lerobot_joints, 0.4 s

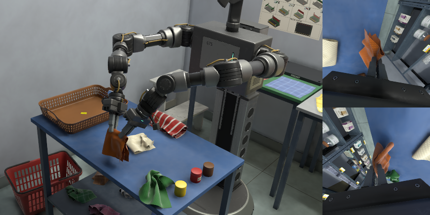R joints 88 21 -92 72 -48 -8 40, 736 -84 141, 49 41 -77, -84 0 -54, 9. L joints 98 3 -114 64 -39 -2 -119, 736 -22 141, 50 -34 -79, 84 -1 54, 4. Torso joints 702. Base. Camera 1591 918 947, -67 -58 -47, -68 73 7
{"right_j1.pos": 88.0, "right_j2.pos": 21.1, "right_j3.pos": -91.8, "right_j4.pos": 72.0, "right_j5.pos": -47.8, "right_j6.pos": -7.9, "right_j7.pos": 40.4, "right_grip.pos": 8, "left_j1.pos": 98.2, "left_j2.pos": 2.5, "left_j3.pos": -114.3, "left_j4.pos": 64.1, "left_j5.pos": -39.4, "left_j6.pos": -2.1, "left_j7.pos": -119.1, "left_grip.pos": 4, "t1.pos": 701.7, "forward.pos": 0.0, "left.pos": 0.0, "turn_left.pos": 0.0}

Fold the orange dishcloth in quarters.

{"right_j1.pos": 86.4, "right_j2.pos": 19.7, "right_j3.pos": -93.3, "right_j4.pos": 59.0, "right_j5.pos": -39.9, "right_j6.pos": -3.5, "right_j7.pos": 29.1, "right_grip.pos": 5, "left_j1.pos": 93.1, "left_j2.pos": -8.4, "left_j3.pos": -118.1, "left_j4.pos": 39.9, "left_j5.pos": -33.5, "left_j6.pos": 4.1, "left_j7.pos": -126.3, "left_grip.pos": 0, "t1.pos": 701.7, "forward.pos": 0.0, "left.pos": 0.0, "turn_left.pos": 0.0}
